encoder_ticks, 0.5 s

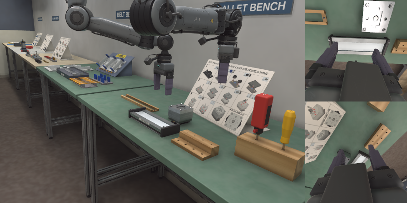R joints -2 1 -9 99 10 -97 47, 418 -206 245, 0 0 -100, -75 -67 0, 64. L joints -3 3 -34 87 -3 -82 29, 334 44 154, 0 0 -100, -14 -99 0, 92. Torso joints 761. Base. Camera -308 -766 408, 56 77 -29, 81 -58 4
2027,2064,1945,3170,2167,946,2583,64,2009,2082,1656,3034,2018,1112,2380,92,761,0,0,2048

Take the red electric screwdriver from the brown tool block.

2017,2072,2099,3191,2235,930,2603,64,2054,2135,1433,2978,2210,1268,2527,92,761,0,0,2048
